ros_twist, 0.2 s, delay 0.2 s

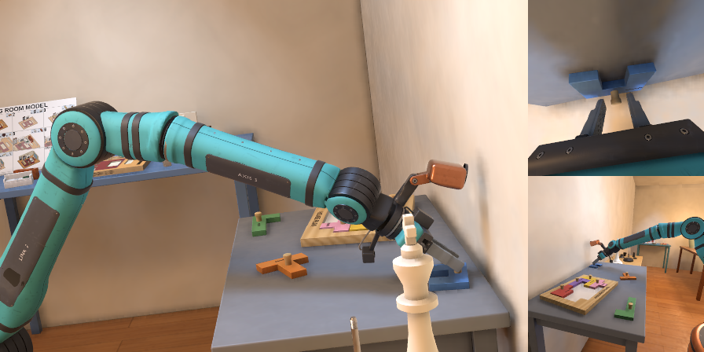R 1069 -253 38, 76 2 -66, -2 100 0, 37. Camera 839 -1737 551, -6 98 -20, 99 3 -14

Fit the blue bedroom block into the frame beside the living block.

twist: {linear: {x: 0.000, y: 0.000, z: 0.000}, angular: {x: 0.00, y: 0.00, z: 0.00}}
gripper: {position: 0.037}
